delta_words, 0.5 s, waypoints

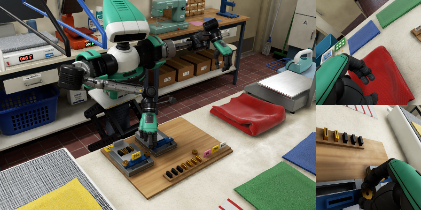R -8 808 1083, 2 100 1, 1 1 -100, 15, tips 15 29 124, 23 57 125, 6 61 125, -10 42 56, -22 42 51. L 334 607 1466, 1 100 -1, -67 1 74, 24, tips 15 -28 124, 24 -66 125, 7 -66 125, -10 -40 66, -22 -39 60. Base. Camera 870, 1 49 87, 100 -2 0

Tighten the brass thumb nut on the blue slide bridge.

R left 5 near 3 cw 62 tipleft 1 close 15t499517495i500495498m500494498r500500500l500500500 L near 1t500500500i500499500r500500500l500500500 B500500500
